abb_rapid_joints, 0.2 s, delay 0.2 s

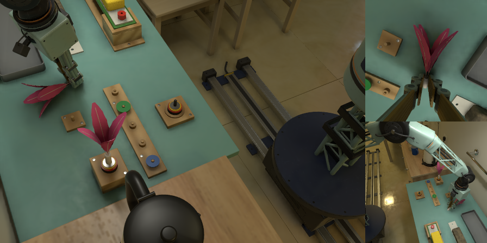R joints 20 69 65 -9 56 147, 895 -368 28, -20 -7 -98, 32 -95 0, 13. Torso joints 190. Base. Camera 1017 366 829, -33 -48 -81, -88 46 8
MoveAbsJ [20.3,68.8,64.9,-9.1,55.9,146.5], vmax, fine, tool0;
g_MoveTo 12.5;
Set_torso [189.6];
Set_base [0.0,0.0,0.0];

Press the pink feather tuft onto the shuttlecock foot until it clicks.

MoveAbsJ [20.8,64.4,70.2,-7.2,52.4,144.0], vmax, fine, tool0;
g_MoveTo 0.0;
Set_base [0.1,0.2,0.0];
